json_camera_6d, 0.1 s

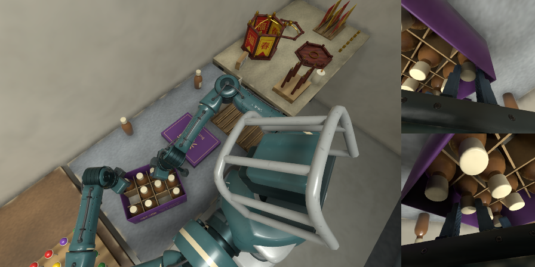R -193 154 900, -50 36 78, -11 87 -47, 26. L -306 196 873, 10 29 95, -81 -53 24, 26. Base. Camera 1008, 4 -47 -88
{"right": {"position": [-0.193, 0.154, 0.900], "rotation": [0.858, 0.321, 0.401, -0.106, 0.875, -0.473], "gripper": 0.026}, "left": {"position": [-0.306, 0.196, 0.873], "rotation": [-0.578, 0.796, -0.179, -0.810, -0.533, 0.244], "gripper": 0.026}, "base": [0.000, 0.000, 0.000]}

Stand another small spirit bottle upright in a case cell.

{"right": {"position": [-0.193, 0.155, 0.900], "rotation": [0.856, 0.320, 0.407, -0.106, 0.878, -0.467], "gripper": 0.040}, "left": {"position": [-0.306, 0.196, 0.873], "rotation": [-0.578, 0.796, -0.179, -0.810, -0.534, 0.243], "gripper": 0.040}, "base": [0.000, 0.000, 0.000]}
